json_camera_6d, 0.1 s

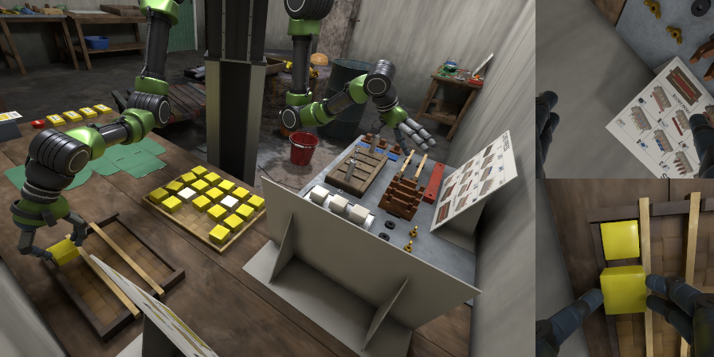R -477 156 609, -11 80 59, 60 -43 68, 41, tips 0 -30 145, 12 28 147, -12 28 147. L 439 -88 778, 54 84 -9, 13 3 99, 126, tips 0 75 145, 12 -74 147, -12 -74 147. Base. Camera 622, 11 -80 -58
{"right": {"position": [-0.477, 0.156, 0.609], "rotation": [-0.796, -0.428, 0.428, 0.596, -0.427, 0.680], "gripper": 0.041, "thumb": [0.000, -0.030, 0.145], "index": [0.012, 0.028, 0.147], "middle": [-0.012, 0.028, 0.147]}, "left": {"position": [0.439, -0.088, 0.778], "rotation": [-0.834, 0.544, 0.094, 0.130, 0.028, 0.991], "gripper": 0.126, "thumb": [0.000, 0.075, 0.145], "index": [0.012, -0.074, 0.147], "middle": [-0.012, -0.074, 0.147]}, "base": [0.000, 0.000, 0.000]}

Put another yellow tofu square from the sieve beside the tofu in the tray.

{"right": {"position": [-0.476, 0.156, 0.608], "rotation": [-0.797, -0.421, 0.432, 0.594, -0.422, 0.685], "gripper": 0.026, "thumb": [0.000, -0.023, 0.144], "index": [0.012, 0.024, 0.146], "middle": [-0.012, 0.024, 0.146]}, "left": {"position": [0.439, -0.087, 0.778], "rotation": [-0.834, 0.544, 0.094, 0.130, 0.028, 0.991], "gripper": 0.126, "thumb": [0.000, 0.075, 0.145], "index": [0.012, -0.074, 0.147], "middle": [-0.012, -0.074, 0.147]}, "base": [0.000, 0.000, 0.000]}
